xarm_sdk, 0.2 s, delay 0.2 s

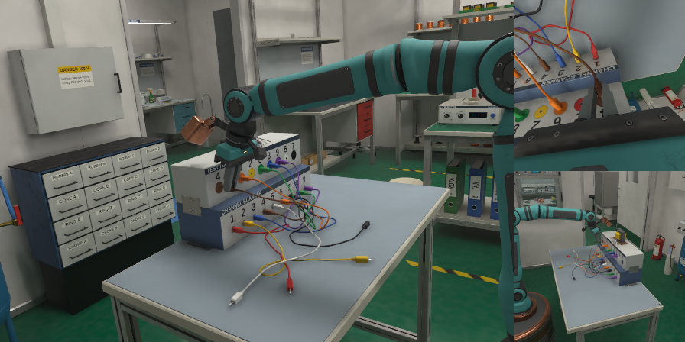R 739 129 173, 34 4 -94, -12 99 0, 12. Camera -41 804 481, 68 -68 -26, -72 -69 -9
arm.set_servo_cartesian([739.1, 128.9, 173.2, -179.9, 20.2, -172.8])
arm.set_gripper_position(90)

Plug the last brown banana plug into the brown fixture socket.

arm.set_servo_cartesian([758.0, 130.6, 172.7, -179.9, 20.1, -173.0])
arm.set_gripper_position(0)
